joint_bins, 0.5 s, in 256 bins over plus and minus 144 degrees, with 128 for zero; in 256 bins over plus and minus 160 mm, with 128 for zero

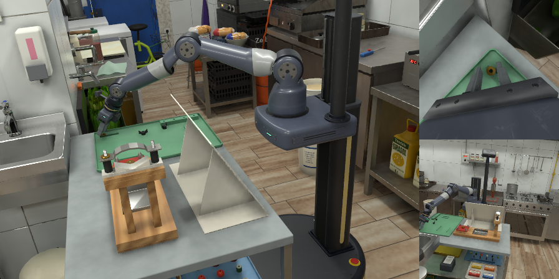R joints 25 80 31 -5 37 9, 758 -338 893, 46 -27 -85, -51 -86 0, 33. Torso joints 585. Base. Camera 716 1287 1556, -23 -87 -43, -95 29 -8

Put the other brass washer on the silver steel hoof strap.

128 129 128 128 127 128 77 128 128 128 128
